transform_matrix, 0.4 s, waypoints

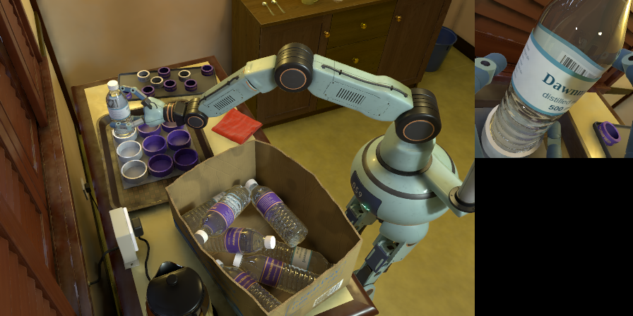R 734 -478 102, 85 -52 -8, -52 -85 0, 114, tips 0 -62 146, 61 34 146, -54 32 147. Base. Camera 835 645 1021, -28 -62 -73, -91 41 0
matrix: 0.071 -0.520 0.851 0.734 -0.039 -0.854 -0.518 -0.478 0.997 0.003 -0.081 0.102; gripper: 0.114; thumb: 0.000 -0.062 0.146; index: 0.061 0.034 0.146; middle: -0.054 0.032 0.147
base: 0.000 0.000 0.000

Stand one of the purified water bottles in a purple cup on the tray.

matrix: 0.071 -0.520 0.851 0.734 -0.040 -0.854 -0.518 -0.478 0.997 0.003 -0.081 0.103; gripper: 0.104; thumb: 0.000 -0.061 0.147; index: 0.052 0.030 0.146; middle: -0.052 0.030 0.147
